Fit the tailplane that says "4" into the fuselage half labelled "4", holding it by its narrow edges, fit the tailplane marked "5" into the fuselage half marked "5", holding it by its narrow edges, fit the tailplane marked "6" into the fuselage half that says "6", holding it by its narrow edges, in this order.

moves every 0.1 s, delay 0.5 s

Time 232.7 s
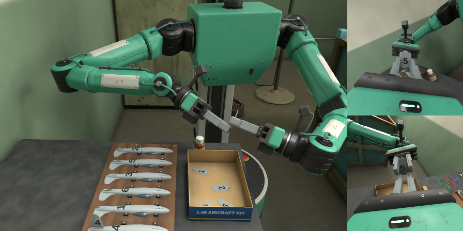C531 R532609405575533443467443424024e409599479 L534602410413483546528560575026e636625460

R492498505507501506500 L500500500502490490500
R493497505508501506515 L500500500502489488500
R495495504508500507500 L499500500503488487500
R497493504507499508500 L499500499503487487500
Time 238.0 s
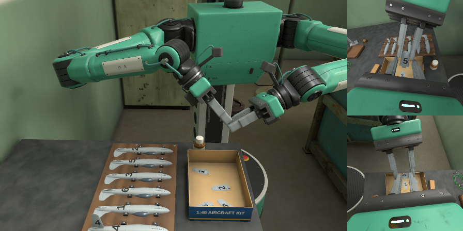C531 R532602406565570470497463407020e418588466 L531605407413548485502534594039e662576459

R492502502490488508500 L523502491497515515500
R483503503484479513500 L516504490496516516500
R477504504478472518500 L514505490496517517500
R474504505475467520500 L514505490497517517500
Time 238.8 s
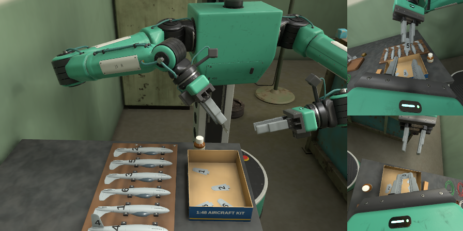C531 R525604407559575471531445422020e415588469 L550604402403521510518543588039e666608465

R473505505480461521500e494493509 L511503492498514513500
R474505505481460521500 L509502495498511510500
R474504505482460520500 L506501497498507507500
R474505505484459520500 L503500499499504504500
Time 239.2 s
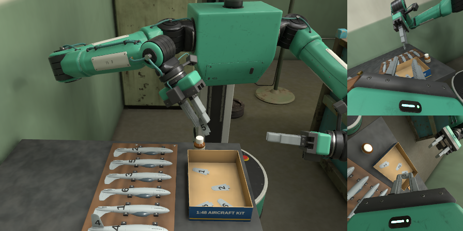C531 R513606409550582473579444475020e411587474 L556607397406498533527553580039e651617462

R474505505485459520500 L501499500
R474504504486458519500 L501499501500501500500
R473504504488457519500
R473505505489457519500
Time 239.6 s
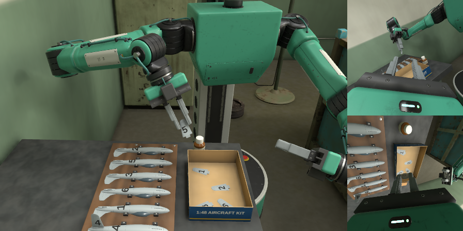C531 R500609411539589475588473540020e408585479 L560609393414484548530560574039e636616457

R473505505490457518500
R473505505492456518500
R473505504493455518500
R474505504494455518500
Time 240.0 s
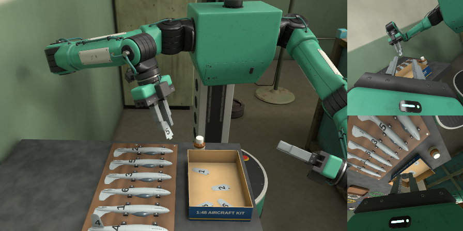C531 R488611413528593477547507588020e405584484 L561609393415482550530561573039e634615456

R474504505496455517500e496495507
R474504505497455517500
R474504505498455516500
R473507505500455516500 L500498502
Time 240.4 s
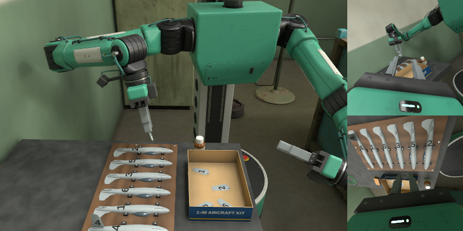C531 R476614414516597480479523595020e403584488 L561609393415483550530561573039e634615456

R473510504501455516500
R479517504502463513500
R487526503501477508500
R495527502500489504500
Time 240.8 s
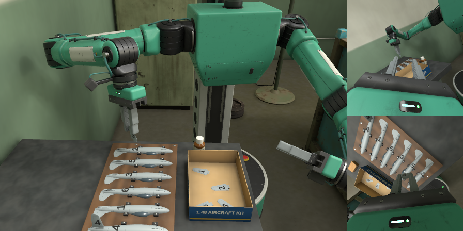C531 R464617416504598483419514557020e401583493 L561609393415483550530561573039e634615456

R499519501500496502500
R501509501
R501503501
hold
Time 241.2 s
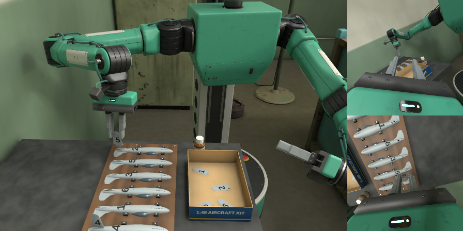C531 R455625417495599485400496508020e399583497 L560609393415483550530561573039e634615456

hold
hold
R501500504499499498500
R501502506498498497500
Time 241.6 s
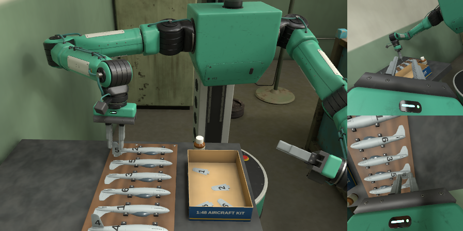C531 R454631417494599485400494504020e399584498 L560609393415483550530561573039e634615456

R500502505
R500501502
hold
hold
R501499501
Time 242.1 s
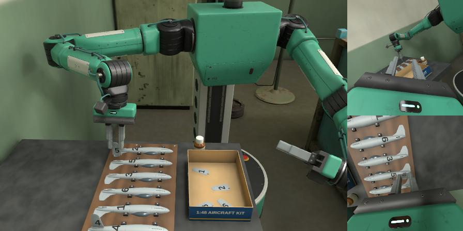C531 R454631418496599484400496503020e398583500 L560609393415483550530561573039e634615456

hold
hold
hold
hold
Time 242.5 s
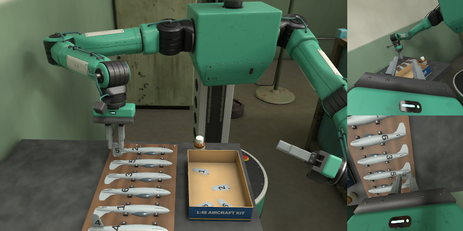C531 R454632419497599483400497503020e398583501 L560609393415483550530561573039e634615456

R501503501501501500500
R501507502502502500500
R501507501
R501504501500501500500
R501502501
R501501501
R501501501
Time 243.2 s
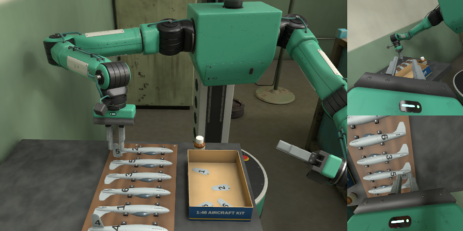C531 R454634419496599485400497504020e398584500 L560609393415483550530561573039e634615456

R501501501
R500502501
R500502501
R501501501
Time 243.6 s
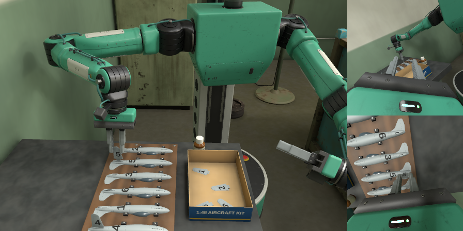C531 R454636419496599485400497505020e398584500 L560609393415483550530561573039e634615456

hold
hold
hold
R501500501
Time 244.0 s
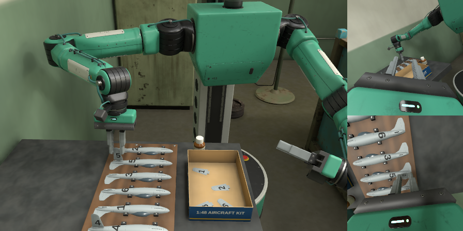C531 R454637419496599485400497505020e398584500 L560609393415483550530561573039e634615456

R501502501
R501502501
R501502501
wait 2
R500500501
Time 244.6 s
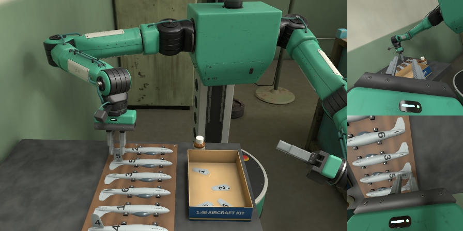C531 R454638419496599485400497505020e398584500 L560609393415483550530561573039e634615456

R500499501 L501499501
hold
R501500501500500500519
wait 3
R501496501
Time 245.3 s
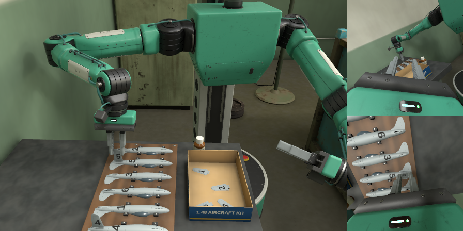C531 R454638419496599485400497505020e398584500 L561609393415483550530561573039e634615456

R501486501
R503474500500502500500
R511465495500510498500
R523464489499519496500
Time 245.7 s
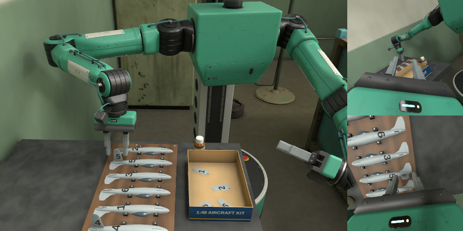C531 R454638419496599485400497505039e398584500 L561609393415483550530561573039e634615456

R535477482499530494500e516503461
R545492477500538492497e522503453
R549500474500541491500
R549501474500541490497
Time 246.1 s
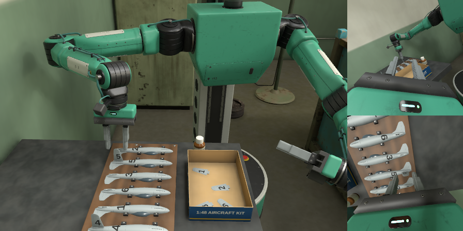C531 R456628418497599485401499511039e399584497 L560609393415483550530561573039e634615456

R548501475500541490500
R548501475500542490497
R549501475501542490500
R549501475502542490497
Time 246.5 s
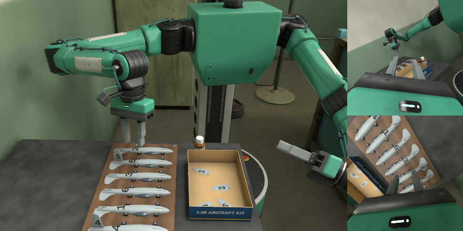C531 R474623408500599486421509560036e408586479 L560609393415483550530561573039e634615456

R549501475503542491500e539504465
R549503475503542490497
R548507475503542490500
R545512477503541490497
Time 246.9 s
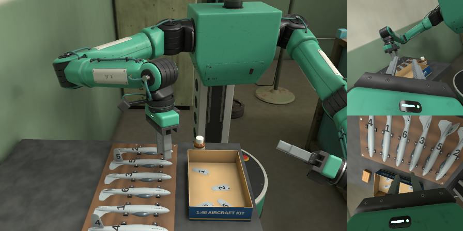C531 R495624396505599485474516595030e422590461 L561609393415483550530561573039e634615456

R537514481503535492500
R528514486503527494497
R518510491502518495500
R511505495500511497500
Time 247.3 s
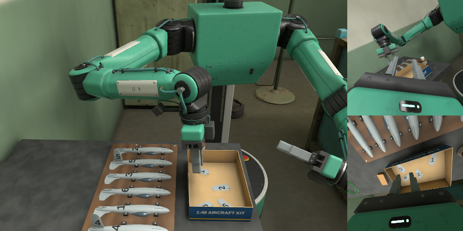C531 R517627384510598485538510592024e439592447 L561609393415483550530561573039e634615456

R505502498
R502500500500501500500
hold
hold
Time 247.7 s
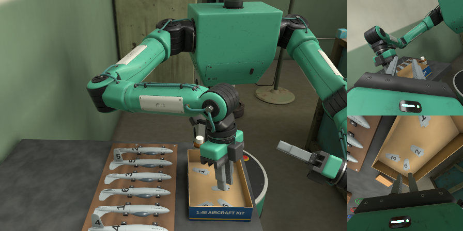C531 R530633377513598485573501568018e450597442 L561609393415483550530561573039e634615456

hold
hold
hold
hold
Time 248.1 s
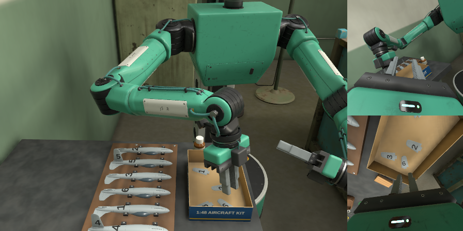C531 R531633376513598485576500565018e451598441 L561609393415483550530561573039e634615456

hold
R499499501
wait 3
R503505500
R505512497
R506519495
R506522493499501499500
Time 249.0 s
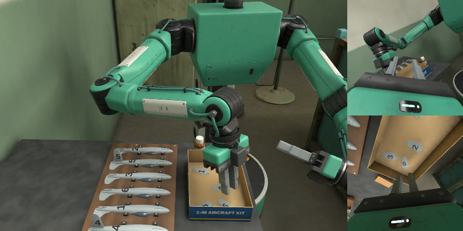C531 R530633376513598485576500565018e451598441 L561609393415483550530561573039e634615456

R506521494e508508498
R505516496e507504498
R503511498
R502510500
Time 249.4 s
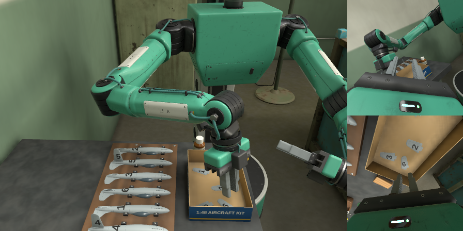C531 R532637375513598485576500565018e453600441 L561609393415483550530561573039e634615456

R501507500
R501504500
R500501501
hold
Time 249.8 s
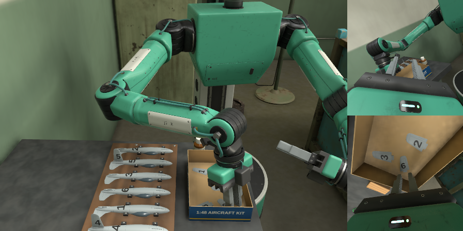C531 R534646373514598484576500565018e455603441 L561609393415483550530561573039e634615456

hold
hold
hold
R500501501500500500497
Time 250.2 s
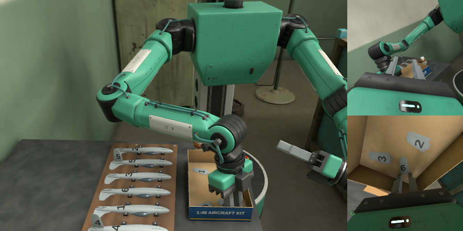C531 R534649372514598484576500565018e455604441 L561609393415483550530561573039e634615456

hold
R500502501501500501497
hold
R501501501500500500497
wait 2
R500501501500500500496
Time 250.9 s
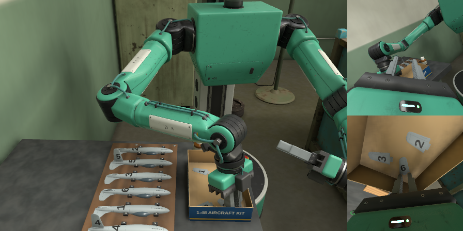C531 R534649372514598484576500565012e455604441 L561609393415483550530561573039e634615456

R500501501500500500508
hold
hold
hold
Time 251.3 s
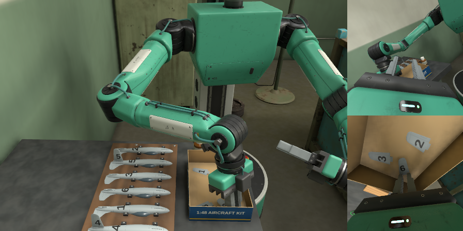C531 R534649372513598484576500565011e455604441 L561609393415483550530561573039e634615456

hold
R500498502
R500493502500499500500
R499481503499497500500
R498469504497493500500
R498460507493483500500
R498457509490473501500
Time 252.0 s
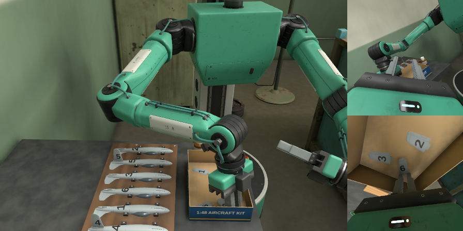C531 R534649373513598484576500565011e455604441 L561609393415483550530561573039e634615456

R499467512486465502500
R500481514484461502500e477494511
R500489515482461503500
R500490515481461504500
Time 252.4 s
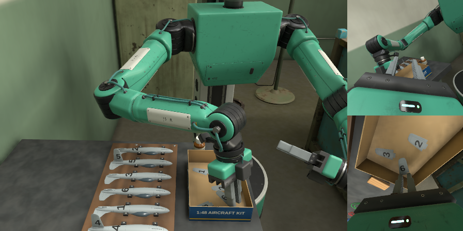C531 R533637374516597481567504574011e452599441 L561609393415483550530561573039e634615456

R501490516480461505500
R501490516479462506500
R500490515477463508500
R500490515475464509500
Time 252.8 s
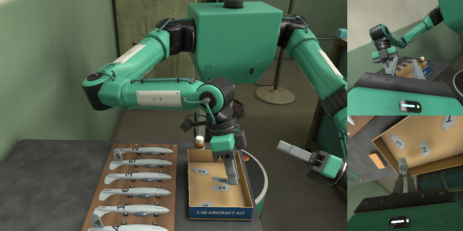C531 R533627379527592470517526595011e442596446 L561609393415483550530561573039e634615456

R501490515474465509500e481496515
R501490515474466510500
R500490515473468511500
R501490515471469512500
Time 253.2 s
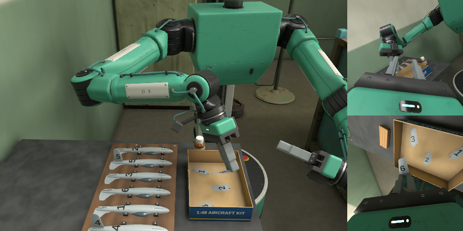C531 R533623385538584461461553575011e433596452 L561609393415483550530561573039e634615456

R501490515470470513500
R501491515469471514500 L499499502500501500500
R501491515468473514500 L491496505505504497500
R500490515467475514500 L481493509511508494500
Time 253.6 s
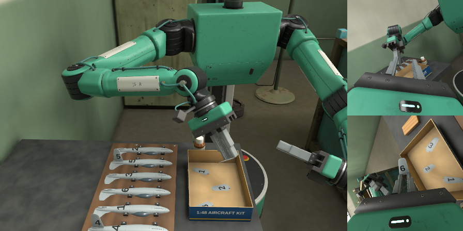C531 R533618392549573452425564520011e424594460 L561609393415483550530561573039e634615456

R500489516467476516500 L470491515515511492500
R501490515467478516500 L464489519515512491500
R501491513469481514500 L468490520511508494500
R501493512474485512500 L476492518506504497500
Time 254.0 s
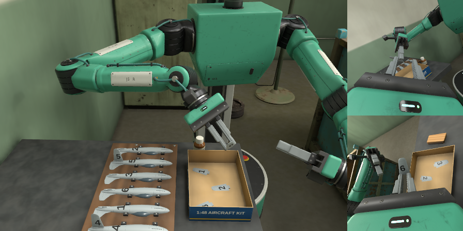C531 R533615398558559444419541459011e417593467 L559608394416483551533558574039e633614455

R502494509481490509500 L486495513e499501500
R502496506488493506500 L492497508
R501498503494496503500 L497499504500500500500
R500498501498499501500
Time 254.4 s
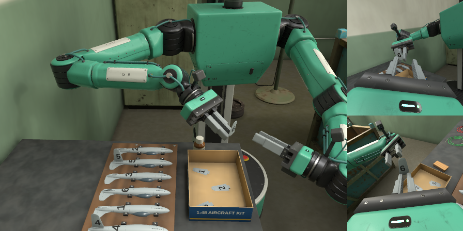C531 R532611404565545439435493425011e412592474 L544605401423481560551537578039e624613454

hold
hold
hold
hold
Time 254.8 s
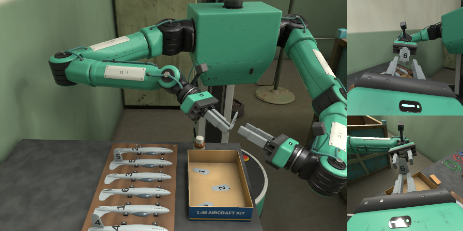C531 R533609406568539438446471421011e410591476 L540604404423480561553535577039e625614454

hold
R502499501
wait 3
R501499502 L498498504
L494497507499499499500
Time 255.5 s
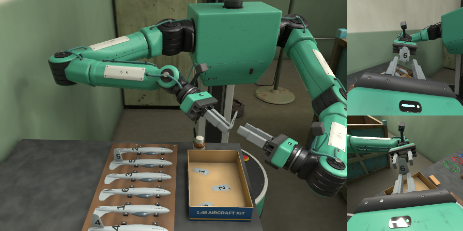C531 R533609406568539438445471421011e410591476 L540604404423480561553535577039e625614454

L491496509
R501499501 L490495511499499499500
L490496510
L492497508499499500500
L495497506
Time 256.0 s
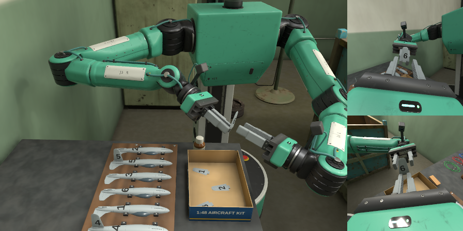C531 R533609406568539438445471421011e410591476 L538603405423481561552535578039e626615454

L498498504
hold
hold
L501498502499500499497
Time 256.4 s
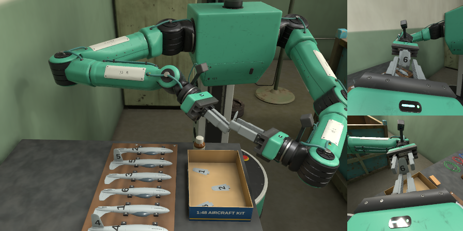C531 R533609406568539438445471421011e410591476 L534602409422482560552536578039e627616455

hold
L501499501500500500497
hold
L501499501500500500497
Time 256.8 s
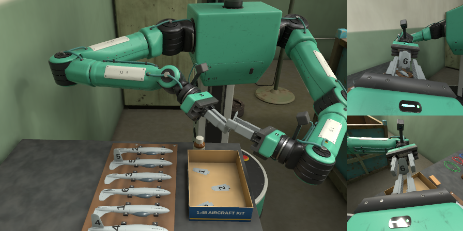C531 R533609406568539438445471421011e410591476 L533602409422482560551536578039e627617455

hold
L501499502500500500497
hold
L501499501500500500497
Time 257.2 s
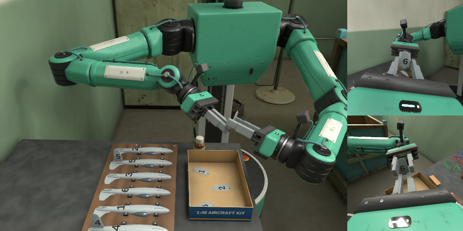C531 R533609406568539438445471421011e410591476 L533602409422483560552536578033e627616455

hold
hold
hold
R501499501500500500513
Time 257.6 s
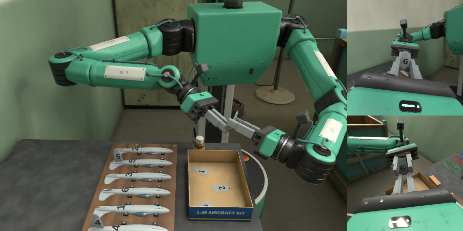C531 R533609406568539438445471421011e410591476 L533602410422483560552536578027e628616455

hold
hold
hold
R499499502500501502500 L500499502499499499500
R496498504502502504500 L500499501498499496500
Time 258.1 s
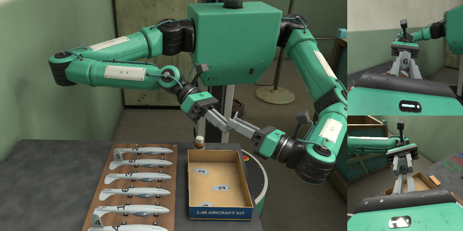C531 R533609406568539438445471421011e410591476 L533602409422483560552536578026e627616455

R494498507504503505500 L501500501496498493500
R493498508505504507500 L500500501495498490500
R494496506506505508515 L500501501495497489500
R497493505507505508500 L500500501495497489500
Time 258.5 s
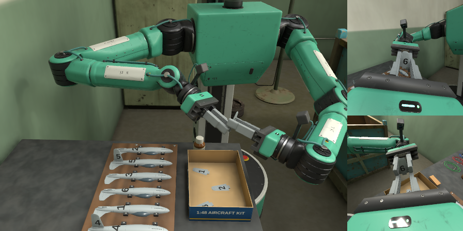C531 R533609406567540438445470422024e410591476 L533602409421484559552536578026e628616455

R499492505507505509500 L501501501495497489500
R499491505507504509500 L500500501495497488500
R499489504507504508500 L500502500495497488500
R500487503508504508500e513483483 L500501500494497489500e502491498
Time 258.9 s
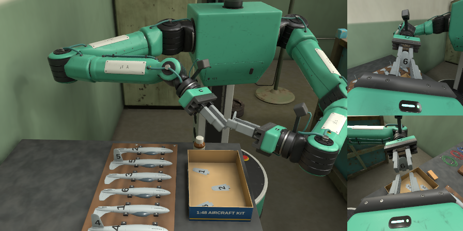C531 R529608408560550437443471423037e410587475 L533602409418499557554533577026e632611454

R502487502508503509500 L500501501494497489500e506481497
R503489501508503509500 L501500501495497488500
R503491500508503508500 L501500500495497488500
R504492499508502507500 L500502500495497489500
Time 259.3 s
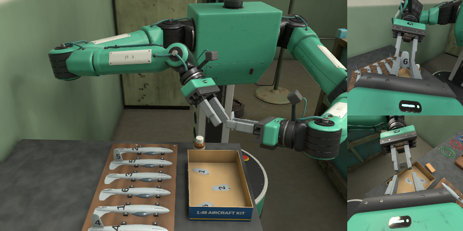C531 R529604410549564440442473423039e414583469 L532603409417518553556529578026e636605453

R504493499507501507500 L500501500496498491500
R503494500505501506500 L501500501496498493500
R502496500503501504500 L501500501497499495500
R502497500502501502500 L501499501499499496500
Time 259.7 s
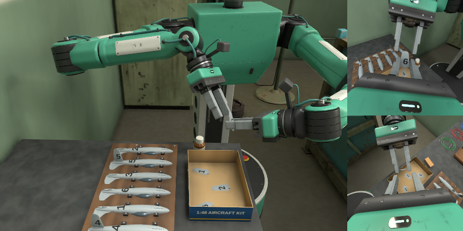C531 R530600410537576447442475423039e421575462 L532604409420536547557526578026e639596452

R501498500
hold
L501499502499500500500
hold
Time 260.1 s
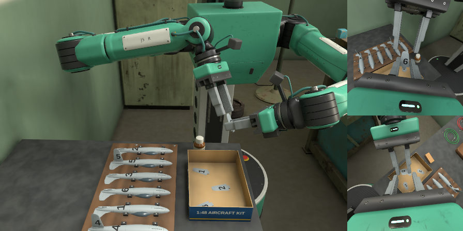C531 R531598409529584454442477422039e426572457 L532605408423548543558523578026e640591451

hold
hold
R503503500497499497500
R505506499494498494500
